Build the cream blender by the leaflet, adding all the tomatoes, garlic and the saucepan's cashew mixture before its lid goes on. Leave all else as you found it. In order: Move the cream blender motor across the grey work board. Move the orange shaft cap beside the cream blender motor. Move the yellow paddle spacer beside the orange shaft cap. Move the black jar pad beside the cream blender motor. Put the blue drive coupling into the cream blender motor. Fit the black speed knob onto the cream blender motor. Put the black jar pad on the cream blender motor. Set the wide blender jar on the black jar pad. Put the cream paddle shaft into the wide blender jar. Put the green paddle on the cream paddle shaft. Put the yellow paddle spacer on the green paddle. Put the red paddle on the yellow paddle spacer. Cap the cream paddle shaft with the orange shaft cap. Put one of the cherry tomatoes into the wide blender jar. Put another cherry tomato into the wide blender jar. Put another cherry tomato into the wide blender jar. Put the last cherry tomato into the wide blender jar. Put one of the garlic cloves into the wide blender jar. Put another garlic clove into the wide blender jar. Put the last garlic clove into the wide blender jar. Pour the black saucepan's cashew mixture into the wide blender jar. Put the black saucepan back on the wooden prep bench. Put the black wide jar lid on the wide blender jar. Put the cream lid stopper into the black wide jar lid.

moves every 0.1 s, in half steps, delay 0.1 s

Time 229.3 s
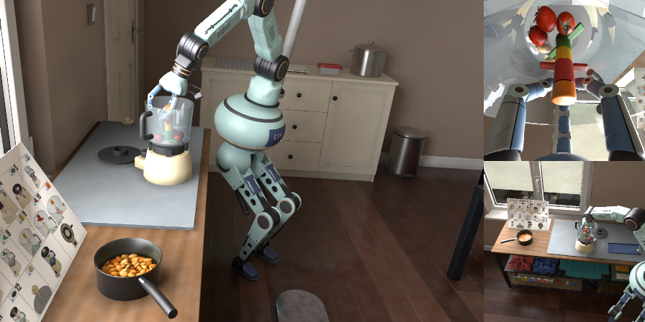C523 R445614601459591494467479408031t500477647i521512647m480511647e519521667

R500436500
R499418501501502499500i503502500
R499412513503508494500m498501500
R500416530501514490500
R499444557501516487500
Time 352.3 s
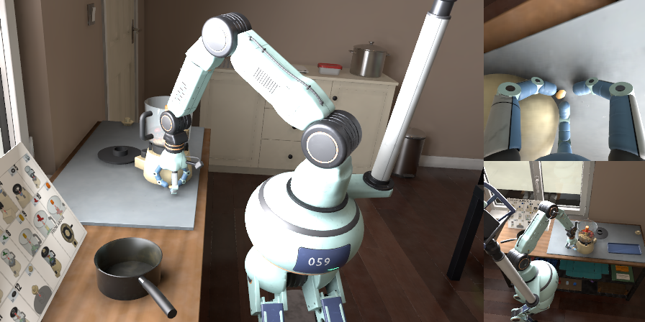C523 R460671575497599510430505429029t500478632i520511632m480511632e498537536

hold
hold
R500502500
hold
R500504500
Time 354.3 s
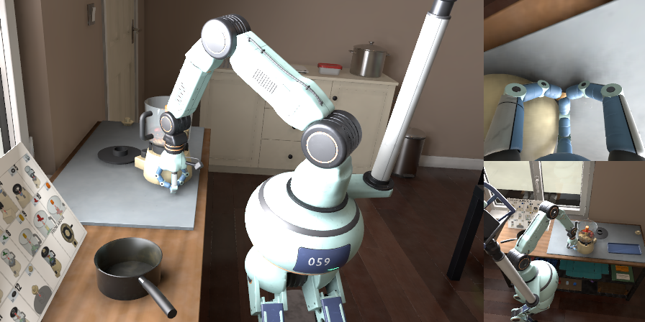C523 R459672576497599510430505429008t500487631i510506630m490506630e497539537

R499502501t500501502i501501502m499500502
Rt500500501i500500501m500500501
R500504500t500499501i502501502m498501502
Rt500501499i499499500m502499499
Rt500503499i497498499m504498498
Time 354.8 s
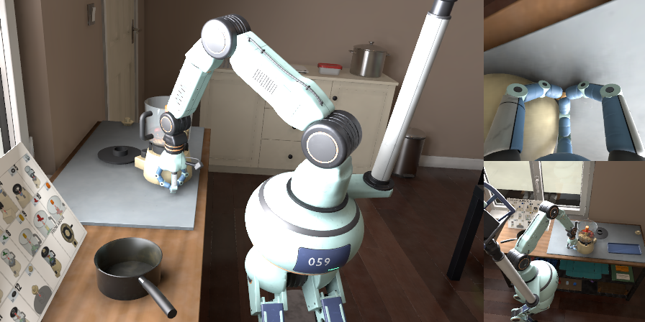C523 R459672576497599511430505429007t500488632i509506631m490506631e497539537

hold
hold
Rt500499501i503502502m497501502
Rt500499502i504502503m496501503
Rt500498502i504503504
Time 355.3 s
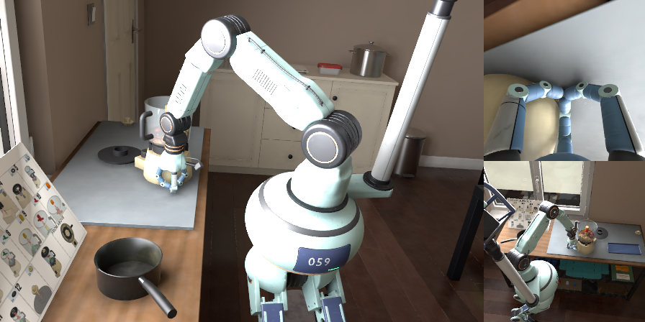C523 R459673576497599511430505429003t500489631i507504630m492505631e497539537

Ri504503504m497500502
Ri504503504
Ri505503503
Ri505503503
Ri505503504
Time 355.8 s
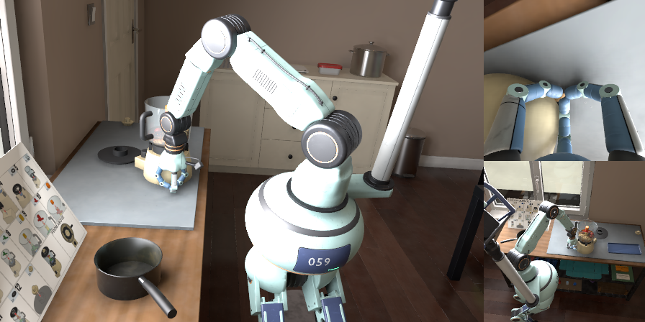C523 R459672576497599510430505429007t500488632i509505631m489506633e497539537

Ri505503504m499500501
hold
Ri506503504
R500504500i506503505
Ri506504505
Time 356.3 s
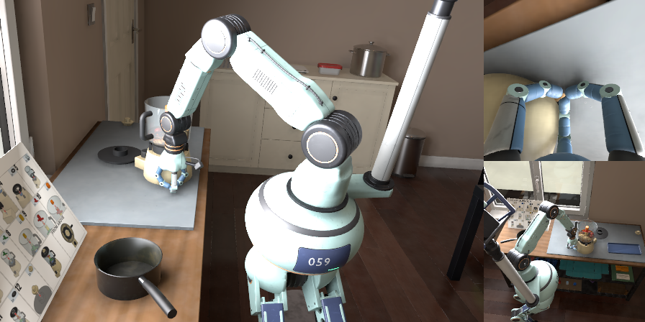C523 R459672576497599510430505429007t500488633i509505631m489506633e497539537

hold
Rt500499501i506504505m500499501
hold
Rm500499500
Ri506504505
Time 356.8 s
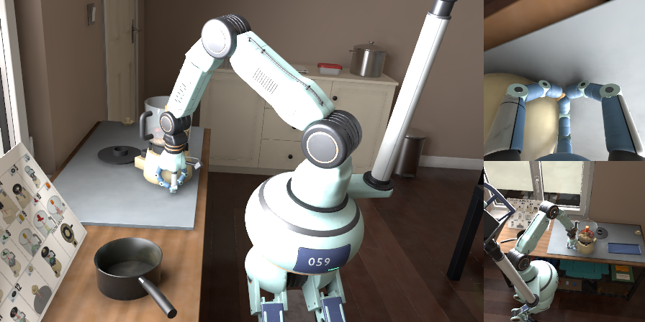C523 R459672576497599510430505429008t500487633i510505632m489506633e497538537

hold
Rt500500499
hold
Ri507505505
Rm501500499
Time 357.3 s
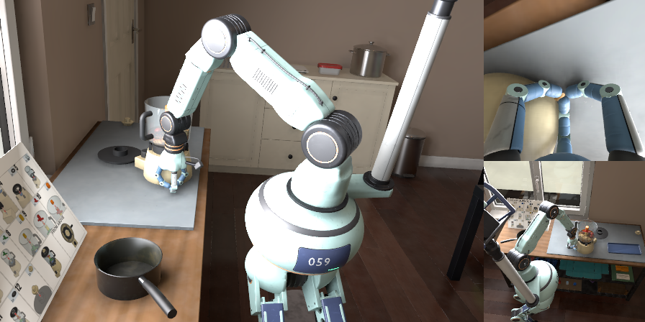C523 R459672576497599510430505429008t500487633i510505632m489506633e497538537

Rt500501500
hold
hold
hold
hold
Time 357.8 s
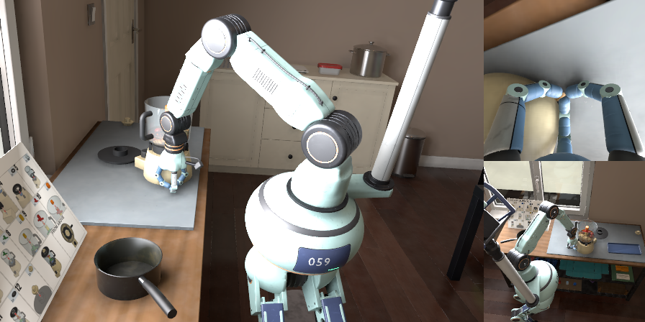C523 R459672576497599510430505429008t500488633i510506632m490506633e497538537

hold
Rt500501500
hold
hold
hold
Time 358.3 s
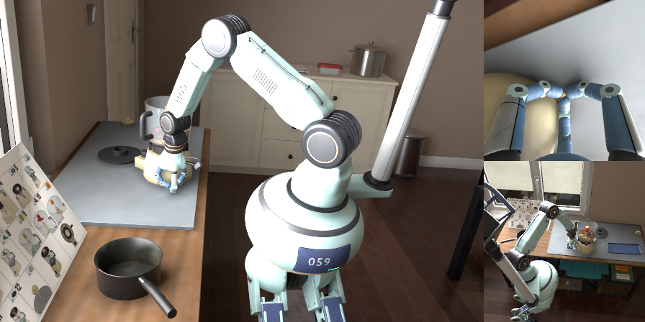C523 R459672576497599510430505429007t500488633i510506632m490506633e497538537

Ri507506506
hold
hold
hold
Ri508506505
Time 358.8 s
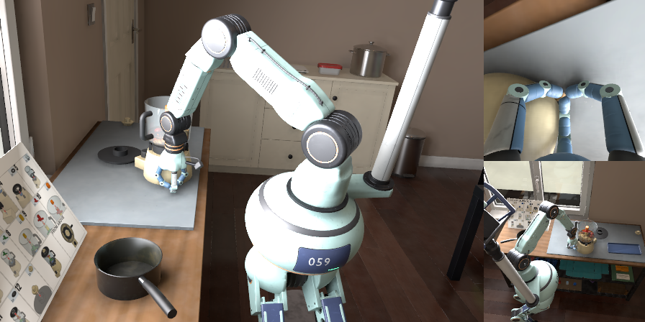C523 R459672576497599510430505429007t500488633i510506632m490506633e497538537

Rt500500499
hold
hold
Ri507506506
R500500500500500500500m500499500
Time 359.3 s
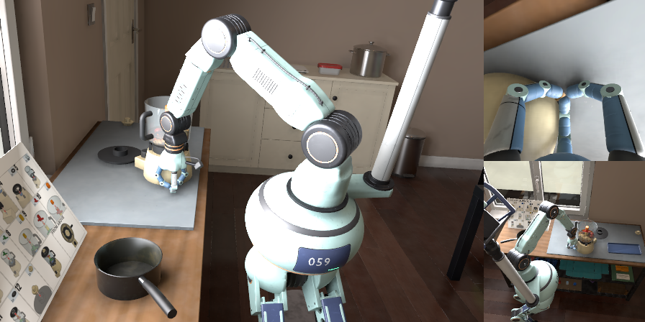C523 R459672576497599510430505429008t500488632i511506632m490506633e497538537

hold
R501498499499500499500
R503494497i505504504
R501488496
R501484496i502500501
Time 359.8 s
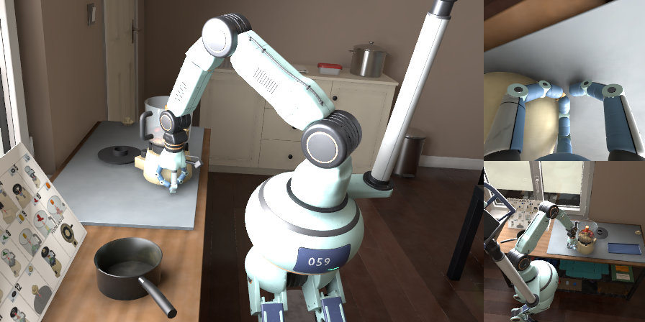C523 R459671576497599510430505429011t500488632i514510636m489506633e498538536

R501480493t500500501i496497497
R503480491i495495495m500500499
R504482490i495496495
R502484489
R501488490i498499499m500500501
